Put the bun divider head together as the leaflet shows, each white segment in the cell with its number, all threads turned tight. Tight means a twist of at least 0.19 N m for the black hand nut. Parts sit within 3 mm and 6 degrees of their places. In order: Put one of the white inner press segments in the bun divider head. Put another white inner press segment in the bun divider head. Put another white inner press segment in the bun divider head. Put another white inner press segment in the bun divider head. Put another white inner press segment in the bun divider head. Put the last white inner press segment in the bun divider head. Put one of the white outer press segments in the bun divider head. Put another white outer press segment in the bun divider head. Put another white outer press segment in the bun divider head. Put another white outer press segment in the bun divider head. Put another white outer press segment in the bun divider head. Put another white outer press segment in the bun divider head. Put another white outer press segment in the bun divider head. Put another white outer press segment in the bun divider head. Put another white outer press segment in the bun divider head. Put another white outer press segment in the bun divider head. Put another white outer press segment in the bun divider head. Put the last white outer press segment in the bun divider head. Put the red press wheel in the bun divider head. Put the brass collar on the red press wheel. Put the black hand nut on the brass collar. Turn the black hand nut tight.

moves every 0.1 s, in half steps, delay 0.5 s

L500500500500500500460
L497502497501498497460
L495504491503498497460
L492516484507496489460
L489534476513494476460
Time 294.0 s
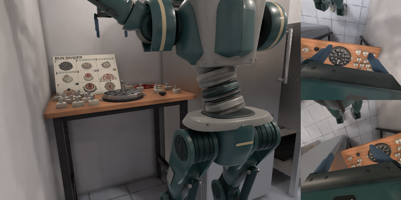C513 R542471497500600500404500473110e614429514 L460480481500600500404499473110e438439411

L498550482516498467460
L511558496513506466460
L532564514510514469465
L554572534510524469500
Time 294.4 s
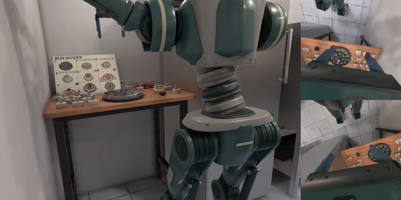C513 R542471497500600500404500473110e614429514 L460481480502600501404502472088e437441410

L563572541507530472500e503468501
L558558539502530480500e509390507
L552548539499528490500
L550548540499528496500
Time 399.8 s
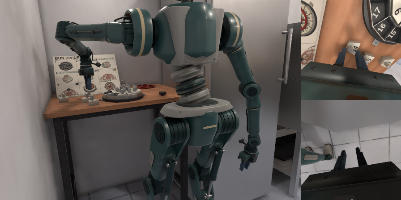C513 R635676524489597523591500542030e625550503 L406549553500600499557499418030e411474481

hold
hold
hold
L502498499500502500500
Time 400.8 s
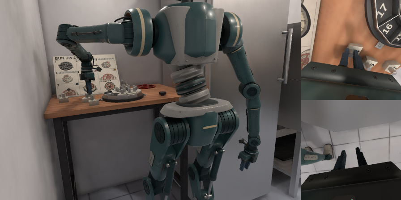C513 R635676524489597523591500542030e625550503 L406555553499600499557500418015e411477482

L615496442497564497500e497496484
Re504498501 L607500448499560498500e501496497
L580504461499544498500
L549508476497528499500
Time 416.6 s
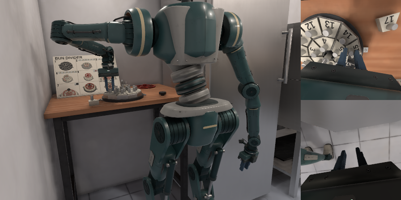C513 R635676524489597522591500542030e625550503 L441549538499600499401499489023e409475474

L425500467487490498500
L456500488491494499500
L477500495
L489500500
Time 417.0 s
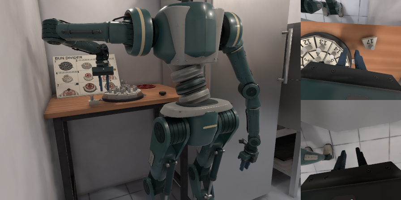C513 R635676524489597523591500542030e625550503 L435546520502599490402500480023e407475460

hold
hold
hold
L500508500500500500507
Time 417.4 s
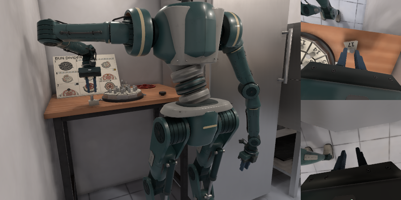C513 R635676524489597523591500542030e625550503 L422546513505598481404500473023e407477451

L502516499e502494506
L500526500501500502500
L500532500
L500532500
L500524500500500500480
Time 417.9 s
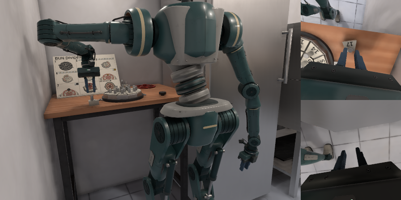C513 R635676524489597522591500542030e625550503 L421546513505598481404500473023e407477451

hold
hold
L500500500
L500498500500498500500
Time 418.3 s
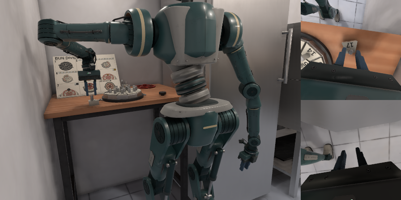C513 R635676524489597523591500542030e626550503 L421552513504598481404499473030e407477452

L501484504500492500500
L505462509500480500500
L512432521500454500490
L516406533500428500500
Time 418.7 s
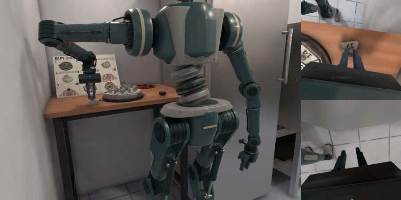C513 R635676524489597523591500542030e625550503 L421555513504598481404499473015e407478453

L518408538500414500500
L519426542500408500500
L522458543500406500500e501484515
L520484544502404499500e501486510
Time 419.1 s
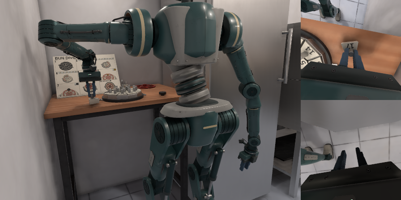C513 R635676524489597523591500542030e625550503 L421551514505598482406499466015e407477452

L517498543502404499500
L517500543500406500500
L517500543500406500500
L515500543502404499500
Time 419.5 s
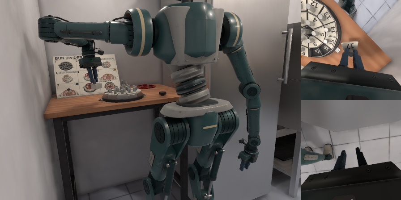C513 R635676524489597523591500542030e625550503 L425532522514598489442499418015e407474454

L515500542502406499500e502488516
L515500542502406499500e503482520
L512500540500406500500
L512500540500406500500
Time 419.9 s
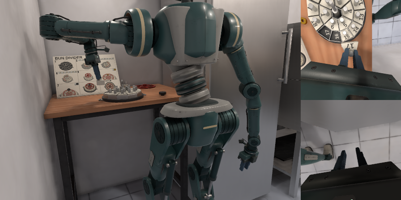C513 R635676524489597523591500542030e626550503 L429530531518598501510499401015e407472457

L512500540502406499500
L513498538502406499500
L513498538500404500500e515476554
L513500538500406500500e519474559
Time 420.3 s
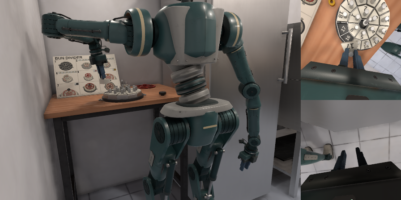C513 R635676524489597522591500542030e625550503 L432530540513598512567500426015e408470461

L513500536500410500500e519484559
L511506530500414500500e520490557
L508532523502438499500e515502543
L505554513502462499500e512510534
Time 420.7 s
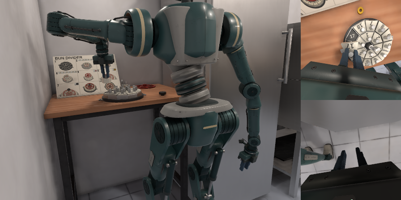C513 R635676524489597523591500542030e626550503 L435531550499598519600501498015e409467470

L502554506500482500500e505516521
L500540500e501514510
L500524500
L500508500
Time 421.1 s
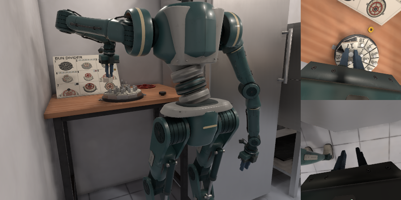C513 R635676524489597522591500542030e625550503 L438531557487598514579501561015e413463483

L502502499
hold
hold
hold
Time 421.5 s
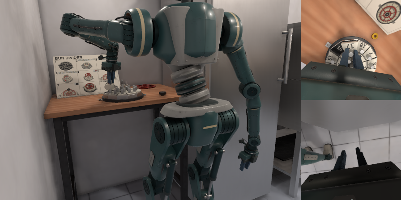C513 R635676524489597522591500542030e626550503 L438542559485598512567501574015e415466488

L500502500
L500508500
L500518500
L500526500
L498528501
L500526500
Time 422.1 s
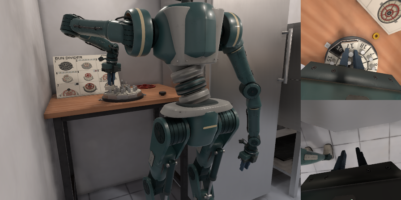C513 R635676524489597523591500542030e626550503 L438543559485598512567501574015e415466488

L502518499
L502508499500500500510
L501504497499500498508
hold
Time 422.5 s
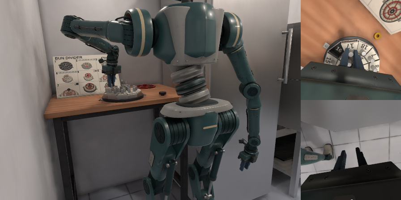C513 R635676524489597523591500542030e626550503 L438546559485598512567501574015e415468489

L498500501
L498496501
L500482500
L500464500
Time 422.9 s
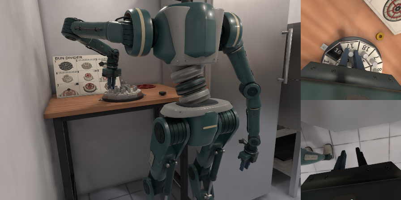C513 R635676524489597523591500542030e626550503 L438550559485598512567501574021e415470490

L499446503
L495440510503498501507
L478460533503494503500
L460484561504488505500
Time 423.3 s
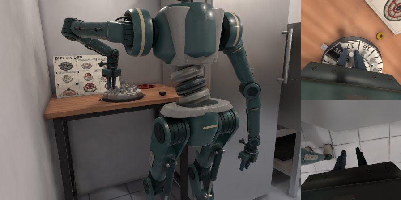C513 R635676524489597523591500542030e626550503 L438550559485598512567501574023e415470490

L448498580505484507500e527500552
L443500586505482509500e533502558
L457500564505486509500
L476500534504494505500
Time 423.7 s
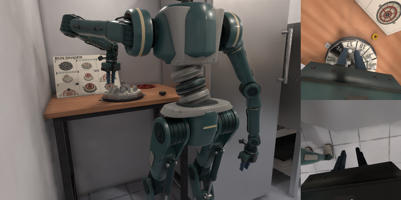C513 R635676524489597523591500542030e626550503 L438540560485598513567500575025e415466488

L488500515
hold
hold
hold
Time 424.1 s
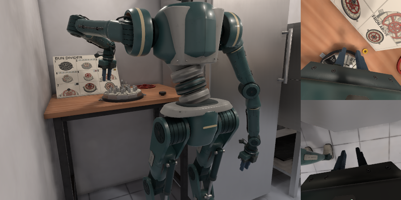C513 R635676524489597522591500542030e625550503 L427538576479597514558501582030e420466498

B500501496
B503504483
B507507466
B510511451
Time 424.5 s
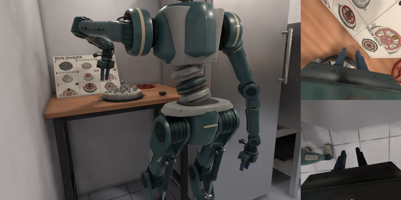C513 R635676524489597522591500542030e625550503 L424538581477596515555501583030e422467501

B512513441
B514514436
B514514437
B512512444
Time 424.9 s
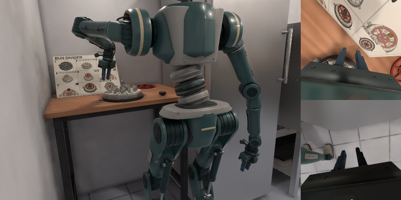C513 R636676521490597523592500539030e625550502 L427538585477596516558500581030e422467503

B509510454
B506506470
B502503487
hold
